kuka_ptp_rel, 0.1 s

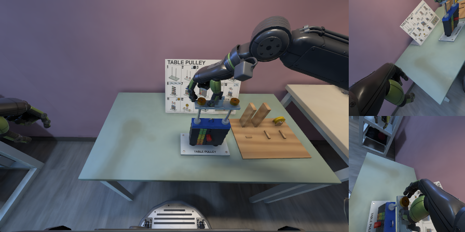R joints 104 49 -85 114 100 -64 9, 425 -91 295, 0 0 -100, 51 86 0, 38, tips 15 20 124, 24 74 125, 7 73 126, -10 40 66, -21 39 60. L joints 59 117 -49 126 117 -55 -14, 311 397 276, 0 -1 -100, -90 43 -1, 23, tips 15 -20 125, 15 -74 125, 6 -43 74, -10 -40 66, -21 -39 60. Torso joints 339. Base. Head 0 49. Camera 98 1 585, 66 0 -75, 0 -100 0

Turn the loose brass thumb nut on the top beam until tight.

R: PTP_REL {A1 -1.08, A2 -0.66, A3 0.90, A4 -1.84, A5 2.66, A6 -1.20, A7 -5.87}
L: PTP_REL {A1 -0.02, A2 -0.02, A3 0.04, A4 0.02, A5 -0.03, A6 -0.01, A7 0.05}
L: GRIP(23.0)
